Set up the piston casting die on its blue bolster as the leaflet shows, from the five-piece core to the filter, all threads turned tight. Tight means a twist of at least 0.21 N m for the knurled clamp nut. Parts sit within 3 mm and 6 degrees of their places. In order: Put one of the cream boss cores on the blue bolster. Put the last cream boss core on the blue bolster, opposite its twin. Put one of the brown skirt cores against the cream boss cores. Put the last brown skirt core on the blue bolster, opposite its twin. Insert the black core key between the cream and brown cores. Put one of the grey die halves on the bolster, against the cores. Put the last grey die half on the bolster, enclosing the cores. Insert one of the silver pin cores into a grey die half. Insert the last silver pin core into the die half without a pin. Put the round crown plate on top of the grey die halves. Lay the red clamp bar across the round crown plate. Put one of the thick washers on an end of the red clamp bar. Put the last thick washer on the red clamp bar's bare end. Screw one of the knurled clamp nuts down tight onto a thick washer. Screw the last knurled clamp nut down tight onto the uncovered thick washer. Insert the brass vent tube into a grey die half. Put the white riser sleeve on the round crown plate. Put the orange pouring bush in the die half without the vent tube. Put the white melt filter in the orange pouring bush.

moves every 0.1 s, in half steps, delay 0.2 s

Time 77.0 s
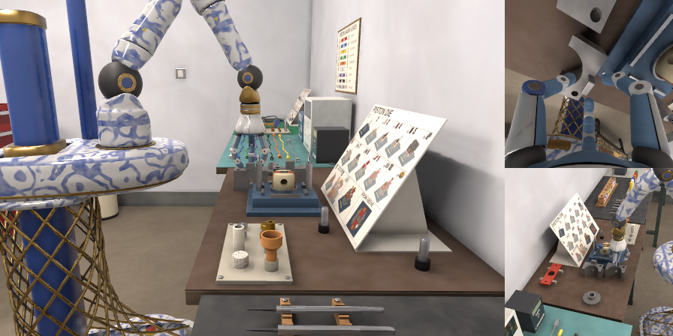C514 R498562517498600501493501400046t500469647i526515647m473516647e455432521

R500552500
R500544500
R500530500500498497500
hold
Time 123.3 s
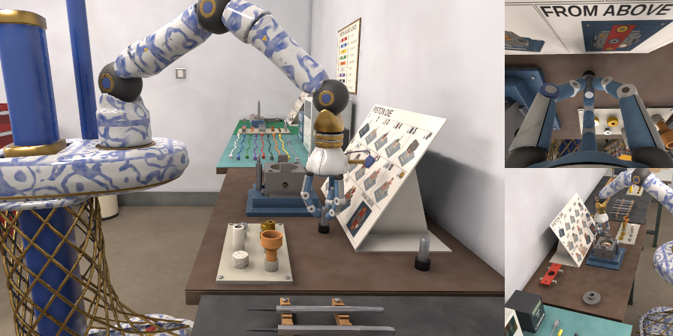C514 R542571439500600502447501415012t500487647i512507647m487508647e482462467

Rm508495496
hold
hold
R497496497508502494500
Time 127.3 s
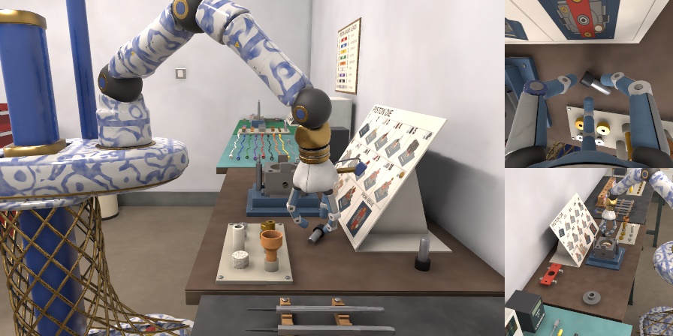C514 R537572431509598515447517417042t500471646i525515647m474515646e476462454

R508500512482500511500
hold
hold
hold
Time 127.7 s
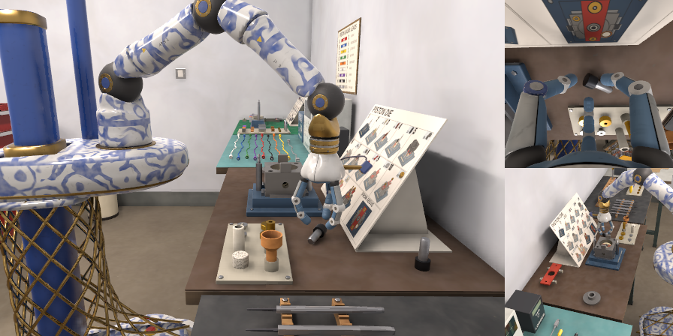C514 R538573433500600502446501416042t500471646i525515647m474515646e481462463

R498512496
R494522492500502500500
R494528492500504500500
R497526495500504500500
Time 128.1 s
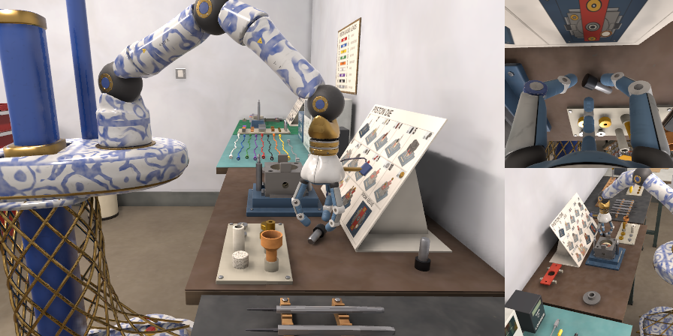C514 R538575432500600501446501416042t500471646i525515647m474515646e482464463

R498516499
R500506500500502500500
hold
hold
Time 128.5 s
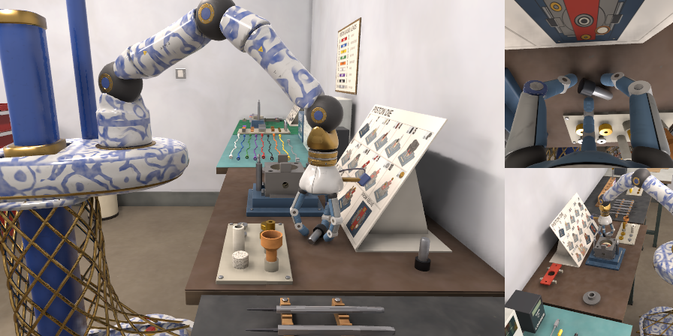C514 R537579432500600502444501417042t500471646i525515647m474515646e482466462

Rt500502500i498499500m502499500
Rt500504500i496497500m504498500
Rt500504500m504498500
Rt500504500i496498500m504498500
Rt500504500i495498500m504498500
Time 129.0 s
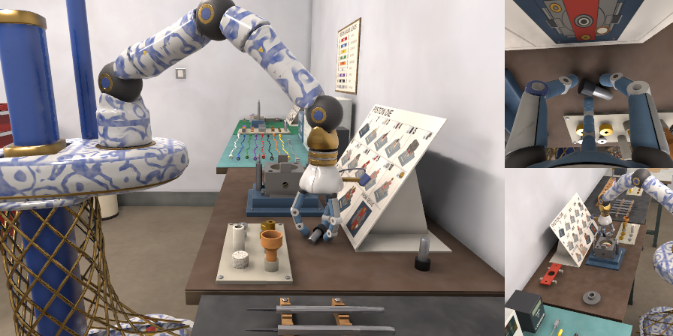C514 R537579432500600502444501417035t500474646i522513647m477513646e483466462

Rt500504500i496498500m504498500
Rt500504500i496497500m504498500
Rt500504500i496497500m504498500
Rt500499500i496497500m504497500
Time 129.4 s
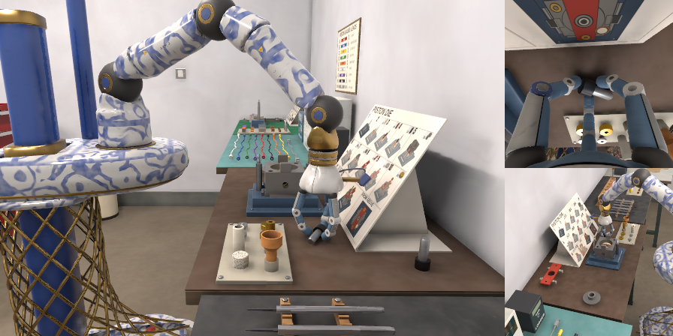C514 R537579432500600502444501417026t500479646i518510647m482511647e483466462

Rt500499500i499500500m502499500
Rt500504499i495497498m504498498
Rt500509497i492495496m507496496
Rt500511496i489493494m510494495
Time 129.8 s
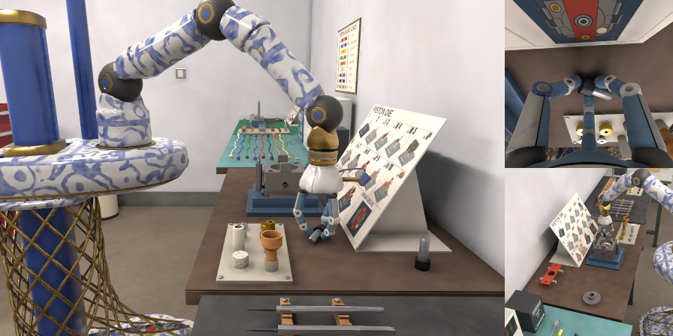C514 R537579432500600502444501417023t500479647i516509647m484510647e482466462

hold
Rm508493495
hold
Ri491493495
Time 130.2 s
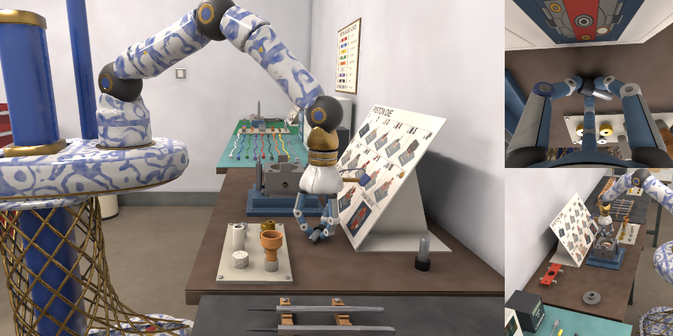C514 R537579432500600502444501417020t500480647i514509646m485510646e483466462

hold
hold
R500498500
R500496500t500509496i492492495m507493496
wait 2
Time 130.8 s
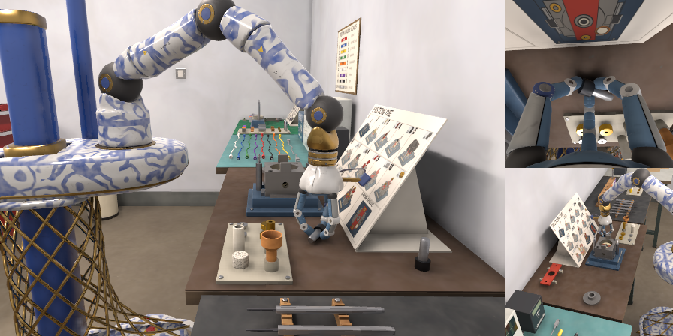C514 R537579432500600502444501417020t500480647i514509646m485509646e482466462

hold
R500480500
R499462502500496500500
R496456507500474500500
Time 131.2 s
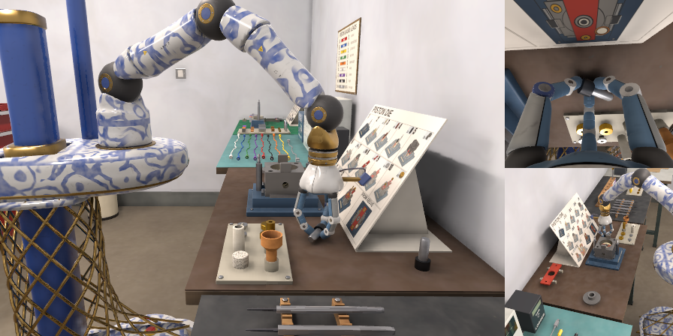C514 R538577432500600502444501417020t500480647i515509646m485509646e482465462

R492462512499448502500e478470494
R491472513499432502500i493492495m506493496
R490482515499424502500
R490488515499420502500
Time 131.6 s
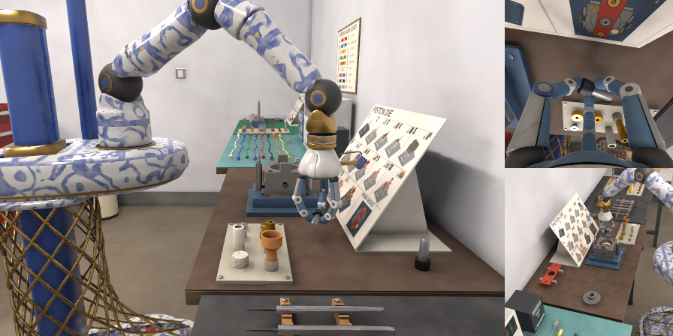C514 R536569434500600500473500404020t500480647i515509646m485509646e478459462

R488492516500420500500
R488494516500420500500
R488494516500420500500
R490494515500422500500
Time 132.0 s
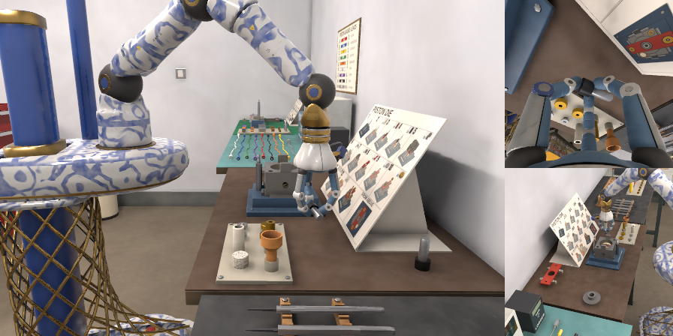C514 R534568437501600499531499405020t500479647i514508646m485509646e474455460

R490494515500422500500t500510495i494492496m505493497
R488496516500420500500e479490479
R488496516500420500500e478492476
R488494514500422500500e479494479
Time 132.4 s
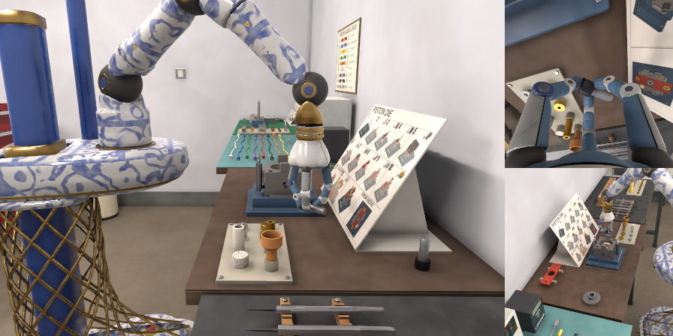C514 R532567440502600499578498438020t500479646i515508646m485508646e471453457

R490494515501422498500e479494479
R490494515501420498500e479496479
R490494515501420498500e480498477
R490496515501420498500e480500477
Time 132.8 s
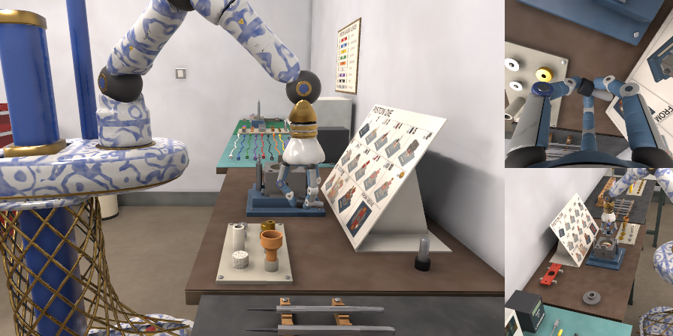C514 R530565443503600500600497491020t500479646i515508646m485508646e466451452

R490496515501420498500e481502476
R490496515501422498500e481506476
R490494515501422498500t500511496i495492497m505493497e481506476
R491494513501420498500e483508474
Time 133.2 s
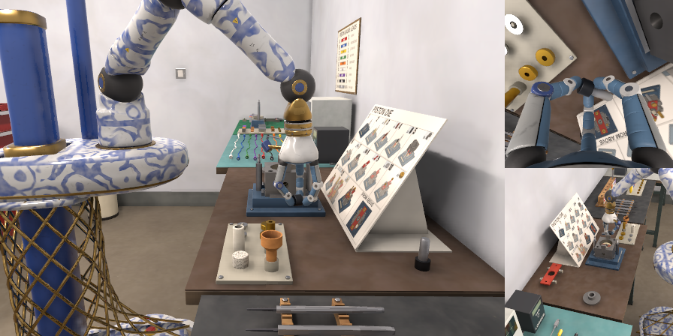C514 R527565447504600503588495548020t500479646i515508646m485508646e462452447

R491496513501420498500e485512474
R490496515502420501500
R490494518502422501500
R486494522503428500500
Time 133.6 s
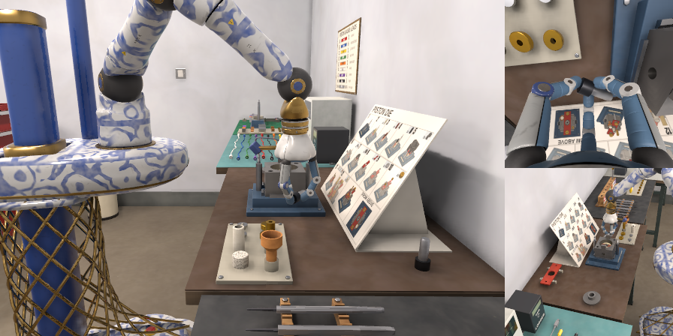C514 R525564449502600505546494589020t500479647i515508646m485508646e459454442

R485494527501438498500
R488498535501462498500
R493504539500484500500
R496506526
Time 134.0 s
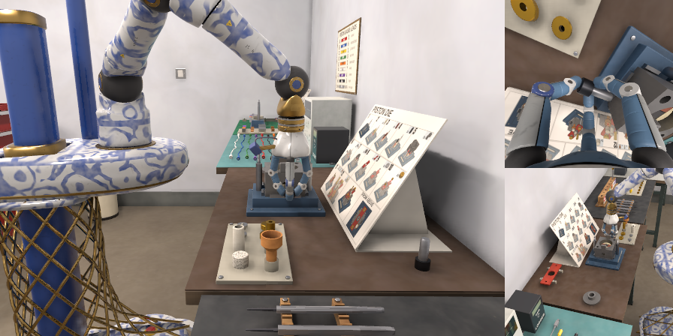C514 R523563455501600506505494600020t500479647i515508646m485508646e457454441

R498502509m504493497
hold
hold
hold
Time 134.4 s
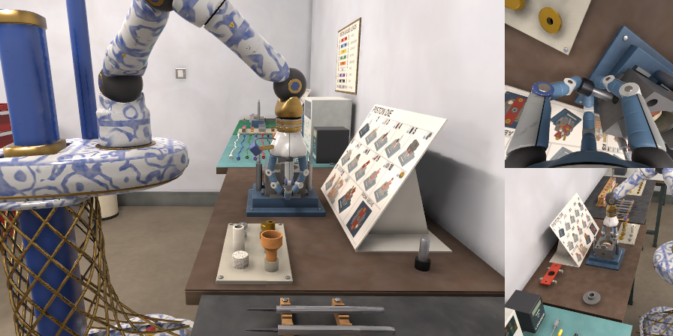C514 R522564458500600506503494600020t500479647i515508646m485508646e458454442

R500498503
R500498506
R499498510500498500500
R499498510
R499498510
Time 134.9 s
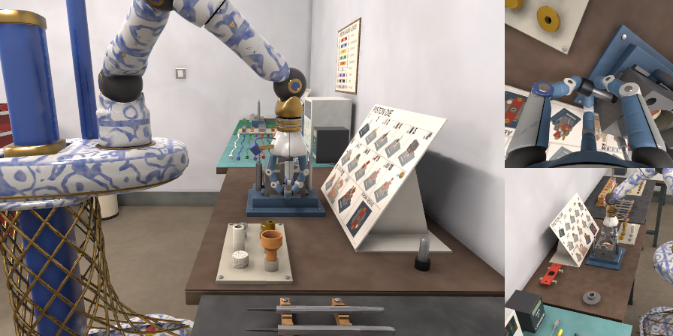C514 R522564459500600506503494600020t500479647i515508646m485508646e459454442

R501498511
R501500511
R501500511
R498498511
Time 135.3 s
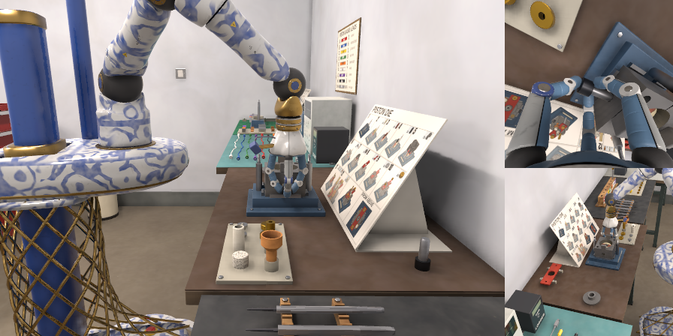C514 R522564462500600506502494600020t500479647i515508646m485508646e459453443

R498498511
hold
hold
R500498500
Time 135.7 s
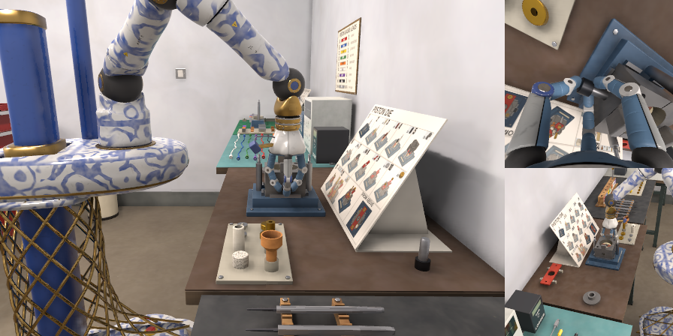C514 R522564464500600506502494600020t500479647i515508646m485508646e460453444

hold
R502500501t500509496i496494497m503495498
Rt500503499i499498499m501498499
Rt500499500i501500500m499500500
Rt500499500i501501500m499501500
Rt500498500i502501500m498501500
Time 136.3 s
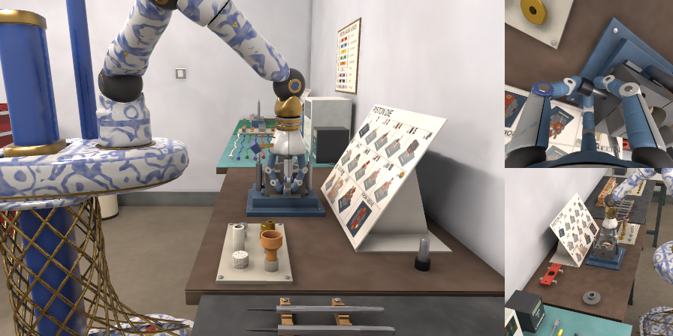C514 R522564464500600506502494600022t500478647i515508646m484508646e460453444

Rt500498500i502501500m498501500
Rt500497499i503502500m497502500
Rt500498499i503502500m497502500
Rt500500499i503502500m497502500
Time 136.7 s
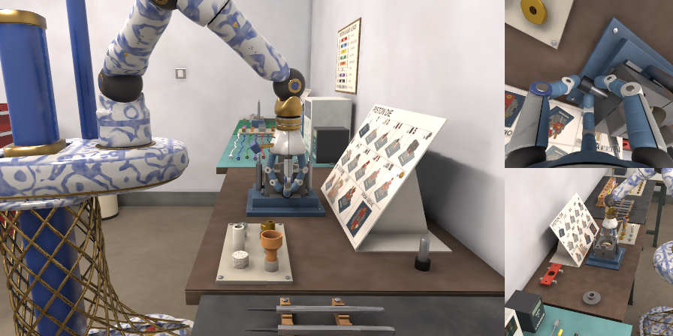C514 R522564464500600506502494600027t500475647i517509646m482510646e460453444

Rt500501500
R498500499i502502500
R499500489e495508488
R500500479503500500500e489512480
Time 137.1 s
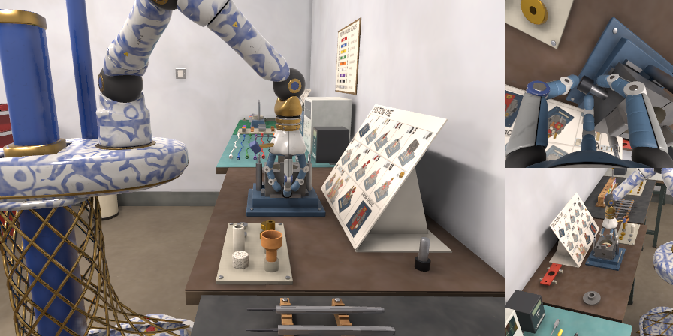C514 R522564464500600506502494600032t500475646i521511646m479512646e460453444

R500502466514500499500
R500504460524500500500
R500504463526500501500
R500502473521498500500
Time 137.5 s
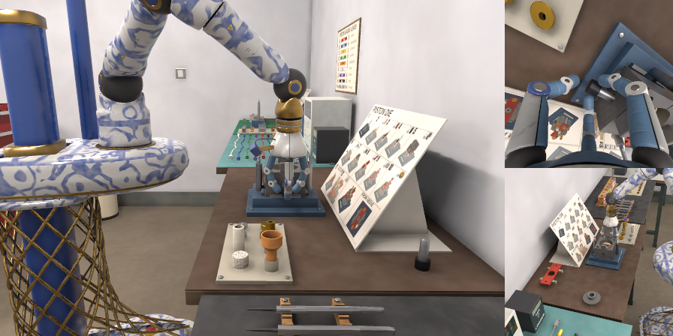C514 R522564458500599515502485599033t500475647i521512646m479512646e456458437

R499500486
hold
R500500500
hold
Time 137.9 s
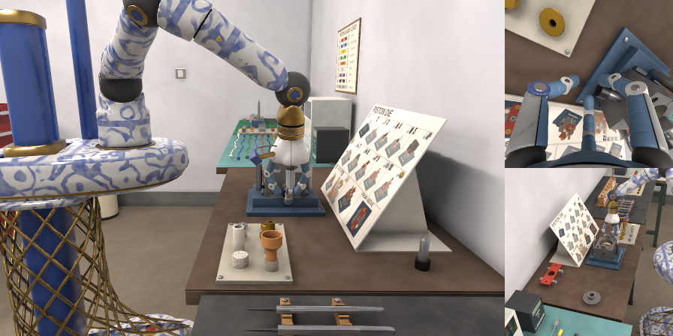C514 R522564454500597524501476597033t500475647i521512646m479512646e453463432

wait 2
Rt500505500i496498500m503498500
hold
Rt500505500i496498500m503498500
Rt500505500i496497500m504498500
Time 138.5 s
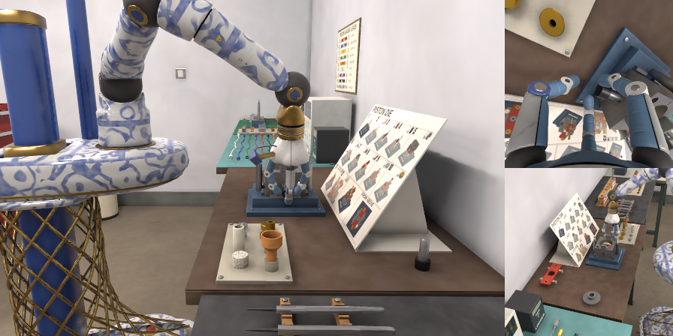C514 R522564454500597524501476597029t500477647i520512647m480511646e453463432

Rt500505500i496497500
Rt500505500i496497500m504498500
Rt500505500i495498500m504498500
Rt500505500i495498500
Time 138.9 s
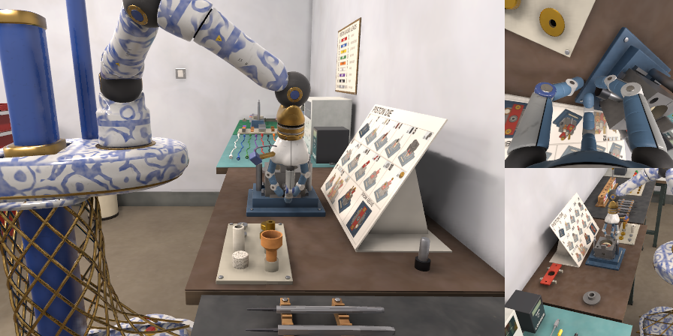C514 R522564454500597524501476597018t500484647i515509647m484509646e453463432

Rt500505500i495498500m504498500
Rt500505500i495497500m504498500
Rt500505500i495497500m504498500
Rt500505500i495497500m504498500
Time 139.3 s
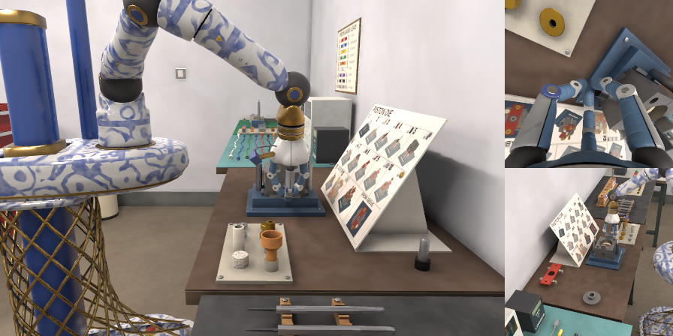C514 R522564454500597524501476597007t500490647i510506647m488507646e453463432

Rt500504500i495497499m504498500
Ri496497499m504498500
Rm505497500
Rt500505498i495496497m504498498
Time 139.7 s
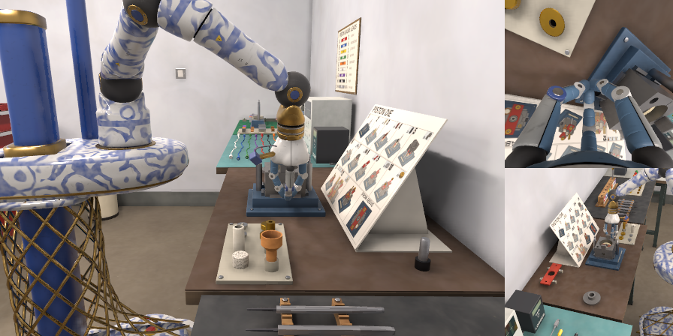C514 R522564454500597524501476597000t500493648i507505648m492505647e453463432

Rt500506497i493495496m505497497
Rt500505497
R500500503t500505497i493495496
R501500508t500506497i493495496m505497497
R501498511
R499496510500502500500
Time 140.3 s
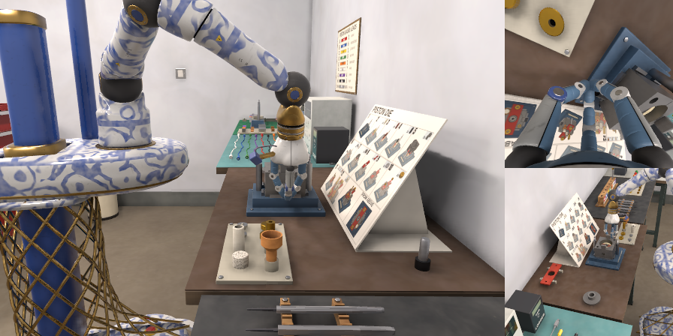C514 R522564455500597524501476597000t500494647i506504648m493504647e453463432

R499494510t500505497i493496496
R499494513
R501496514
R501496514t500505497
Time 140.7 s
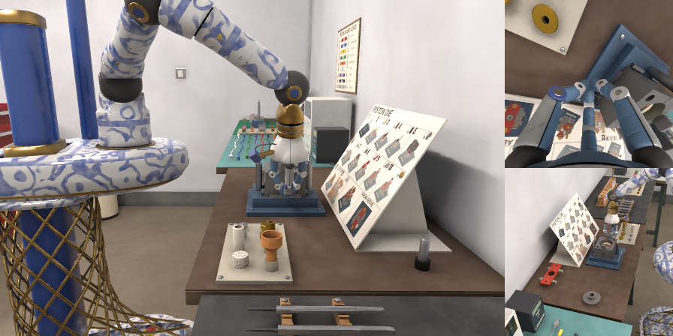C514 R522563457500597524502476597000t500493647i506504648m493504647e453461433

R501496514
R500498516i494498496
R500500516i494498497
R499500513t500505498
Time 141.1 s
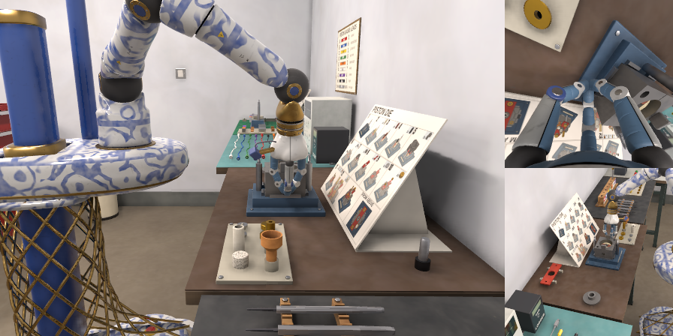C514 R522562460500597524502476597000t500493647i506503647m493504647e454460434

R501500511i494498497
R501500511
R501500511
R501500511t500504498
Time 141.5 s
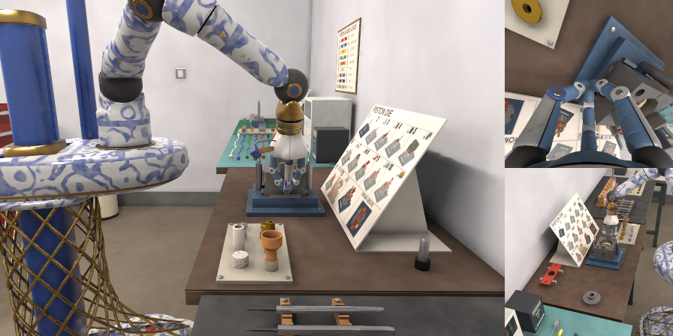C514 R522562462500597524502476597000t500493647i506504647m493504647e455460435

R499500513
R499500510t500504497
Rt500504497
Ri495499497
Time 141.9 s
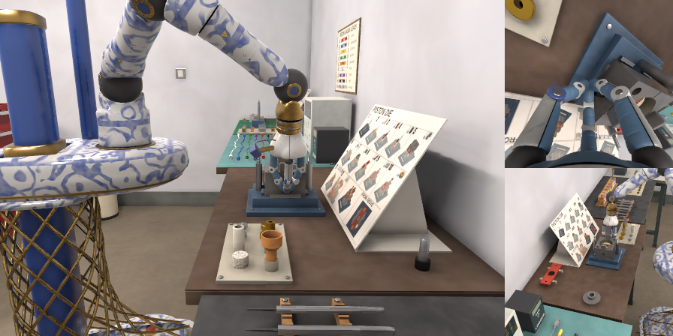C514 R522562464500597524502476597000t500492647i506503647m493503647e455459435

Ri495500497
Rt500504498
R500494497t500502498i497501498m503500498
R499484486t500495499i504505500m497504499
R500474479t500487499i511509500m491507500
R500466484t500485501i513509501m489507501
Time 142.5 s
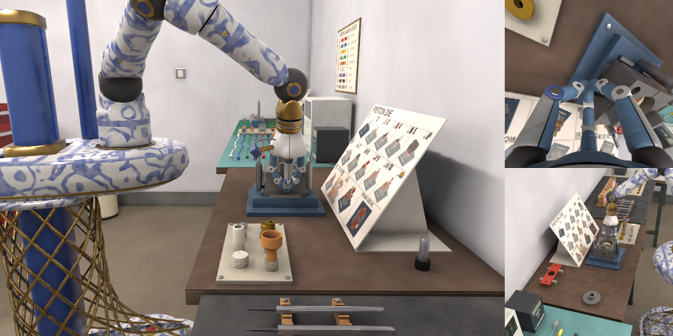C514 R522561463500597524502476597001t500491646i507504646m493504646e454459435

R500468494t500489501
Rt500496500i505503500
R500496500i501500500m498501500
Rt500501500
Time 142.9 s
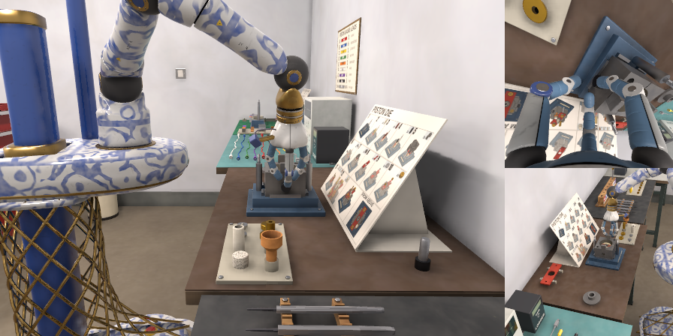C514 R522555461500597524502476597028t500477647i519513647m482511647e452456436

hold
Ri500499500 B503497500
Rt500501500 B510489500
B520478500
